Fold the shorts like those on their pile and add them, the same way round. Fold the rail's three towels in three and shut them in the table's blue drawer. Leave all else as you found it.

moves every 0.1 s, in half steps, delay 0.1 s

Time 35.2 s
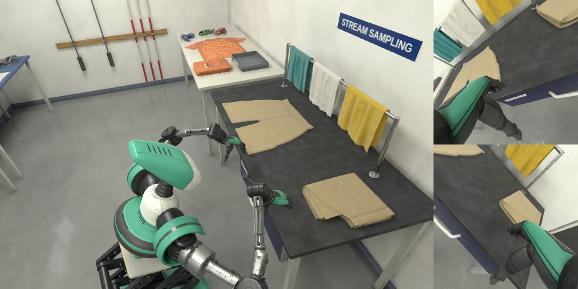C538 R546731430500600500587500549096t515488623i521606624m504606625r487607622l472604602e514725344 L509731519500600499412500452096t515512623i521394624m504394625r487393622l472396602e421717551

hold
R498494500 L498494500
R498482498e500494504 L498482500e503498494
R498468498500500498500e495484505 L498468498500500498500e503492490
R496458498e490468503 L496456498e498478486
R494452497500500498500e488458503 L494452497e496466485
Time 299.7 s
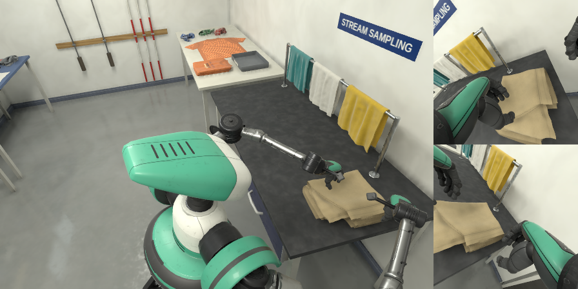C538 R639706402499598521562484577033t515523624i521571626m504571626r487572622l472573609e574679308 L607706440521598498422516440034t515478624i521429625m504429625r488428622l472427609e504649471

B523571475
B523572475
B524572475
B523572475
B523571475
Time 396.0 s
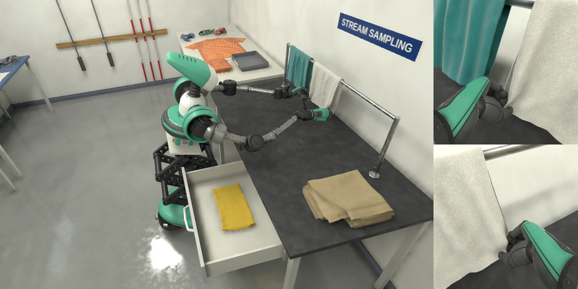C538 R652720600553545572585474454005t515533625i521553626m504552626r488556621l472552610e535721532 L642723650582545464449527418007t515466625i521444626m504444626r487449622l472449610e508704666

Rt500510497m500497498r500494500 Lt500493499i500507499m500507499
Rt502528490i499485494m501492496r500493500 Lt499496499i500508498m500508498
Rt505542479i498477489m501488493 Lt500489497m500505498
Rt506545475i496475487m502486493 Lt502473490i498515494m501509495
Ri495476488 Lt505459480i497522490m501512493
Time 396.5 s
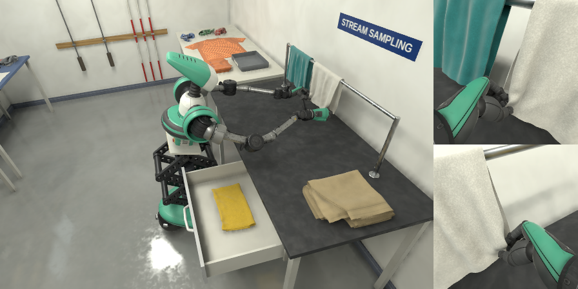C538 R652720600553545572585474454000t516535625i522550626m507550626r487547621l472549610e535721532 L642723650582545464449527418003t516465625i522447626m504447627r487453622l473451610e508704666

Lt506456475i498525487m501514491
Ri497475487m502487493
Lm502515492
Li498526487
hold
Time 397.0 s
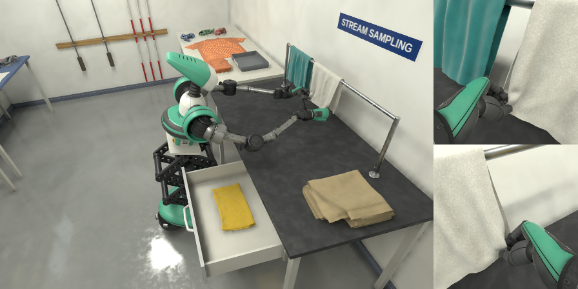C538 R652720600553545572585474454000t515536625i521550626m504549626r487547621l472549610e535721532 L642723650582545464449527418000t515462625i521447626m501447626r487453622l473451610e508704666

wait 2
R494500497 L490498501
R487500494 L480496500
R479500489 L471494503
R477498489 L468492500
R475498489500502500500 L464494500e479498544
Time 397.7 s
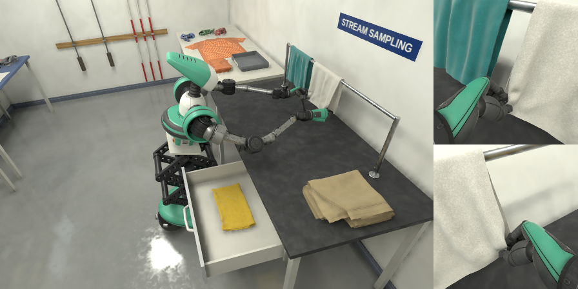C538 R650721599553545572585473454000t515536625i521550626m504549626r487547621l472549610e534723530 L639723650582545465450527418000t516462625i521446626m501448626r487453622l473451610e506704672

R473498489 L464494500e477496542
R473500487 L464494502498500500500m504513493e477498538
R475500487 L466492502
R479500487e493506473 L471494505
R485500488498500500500 L477496505
